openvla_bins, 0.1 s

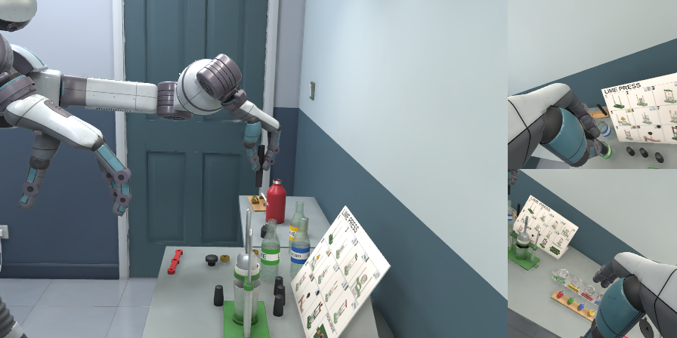R -281 48 798, -4 97 25, 100 3 7, 119, tips 21 -14 152, 30 130 154, 6 130 155. L 17 -15 1320, -4 97 25, -83 11 -54, 5, tips 22 -45 153, 30 -69 154, 5 -72 154. Base. Camera 702, 4 -97 -25

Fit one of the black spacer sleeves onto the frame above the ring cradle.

128 128 128 128 128 128 255 128 128 128 128 128 128 128 128 128 123 130 115 128 128 128 0 128 128 128 128 128 128 128 128 128 128 128 128
